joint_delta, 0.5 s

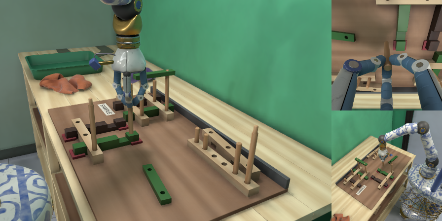R joints -10 21 15 101 -6 59 -32, 473 173 164, 1 0 -100, 49 87 0, 6, tips 0 -10 145, 11 7 146, -10 5 146. Torso joints 488. Base. Camera 195 -541 472, 44 81 -40, 88 -47 2

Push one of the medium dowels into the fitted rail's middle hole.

R396452542577503476649513t500522486i472483477m529484477 B500500500
